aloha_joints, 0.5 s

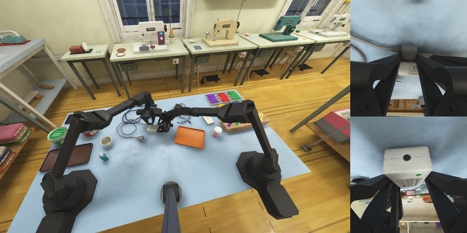R joints 51 40 78 46 34 -66, 382 58 23, 3 67 -74, -100 9 4, 48. L joints 41 49 51 11 94 -145, 417 105 33, -31 2 -95, -9 -100 0, 25. Camera -83 -9 665, 65 -7 -76, -11 -99 0
[0.721, 0.853, 0.899, 0.190, 1.646, -2.523, 0.37, 0.891, 0.705, 1.368, 0.804, 0.591, -1.155, 0.72]

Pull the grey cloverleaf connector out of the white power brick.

[0.702, 0.881, 0.827, 0.172, 1.636, -2.531, 0.31, 0.885, 0.705, 1.367, 0.804, 0.601, -1.190, 0.66]
